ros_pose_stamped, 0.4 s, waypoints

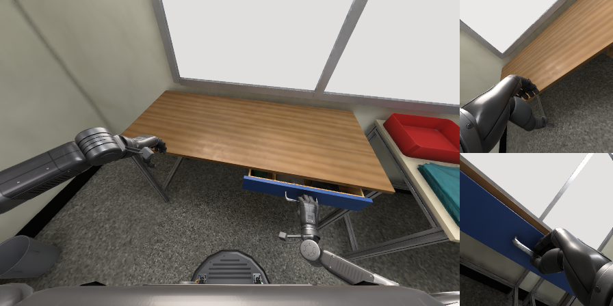R 370 -323 758, 72 -17 -67, 65 -14 74, 0, tips 15 40 123, 21 53 125, 4 54 124, -12 58 121, -28 56 109. L 438 272 994, 8 -2 -100, -97 21 -9, 56, tips 15 -11 125, 21 -82 125, 4 -83 126, -13 -83 121, -27 -85 109. Base. Head 0 49. Camera 70 1 1446, 66 0 -75, 0 -100 0
right_pose: {position: {x: 0.3696, y: -0.3231, z: 0.7582}, orientation: {x: 0.712, y: 0.572, z: 0.250, w: 0.320}}
right_gripper: {position: 0.0000}
right_thumb: {thumb_x: 0.0152, thumb_y: 0.0405, thumb_z: 0.1234}
right_index: {index_x: 0.0209, index_y: 0.0531, index_z: 0.1247}
right_middle: {middle_x: 0.0039, middle_y: 0.0537, middle_z: 0.1240}
right_ring: {ring_x: -0.0117, ring_y: 0.0582, ring_z: 0.1206}
right_little: {little_x: -0.0278, little_y: 0.0558, little_z: 0.1091}
left_pose: {position: {x: 0.4384, y: 0.2720, z: 0.9936}, orientation: {x: -0.628, y: 0.777, z: -0.033, w: 0.027}}
left_gripper: {position: 0.0559}
left_thumb: {thumb_x: 0.0151, thumb_y: -0.0114, thumb_z: 0.1245}
left_index: {index_x: 0.0212, index_y: -0.0819, index_z: 0.1255}
left_middle: {middle_x: 0.0039, middle_y: -0.0827, middle_z: 0.1257}
left_ring: {ring_x: -0.0130, ring_y: -0.0831, ring_z: 0.1215}
left_little: {little_x: -0.0273, little_y: -0.0852, little_z: 0.1092}
base: {forward: 0.0000, left: 0.0000, turn_left: 0.000}
head: {pan: -0.001, tilt: 0.849}

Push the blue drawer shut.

right_pose: {position: {x: 0.3974, y: -0.3296, z: 0.7600}, orientation: {x: 0.714, y: 0.571, z: 0.253, w: 0.318}}
right_thumb: {thumb_x: 0.0181, thumb_y: 0.0646, thumb_z: 0.1123}
right_index: {index_x: 0.0199, index_y: 0.0404, index_z: 0.1192}
right_middle: {middle_x: 0.0041, middle_y: 0.0502, middle_z: 0.1222}
right_ring: {ring_x: -0.0116, ring_y: 0.0571, ring_z: 0.1202}
right_little: {little_x: -0.0273, little_y: 0.0538, little_z: 0.1088}
left_pose: {position: {x: 0.4386, y: 0.2720, z: 0.9934}, orientation: {x: -0.628, y: 0.777, z: -0.033, w: 0.026}}
left_thumb: {thumb_x: 0.0151, thumb_y: -0.0112, thumb_z: 0.1245}
left_index: {index_x: 0.0211, index_y: -0.0818, index_z: 0.1255}
left_middle: {middle_x: 0.0039, middle_y: -0.0829, middle_z: 0.1257}
left_ring: {ring_x: -0.0130, ring_y: -0.0833, ring_z: 0.1215}
left_little: {little_x: -0.0271, little_y: -0.0852, little_z: 0.1092}
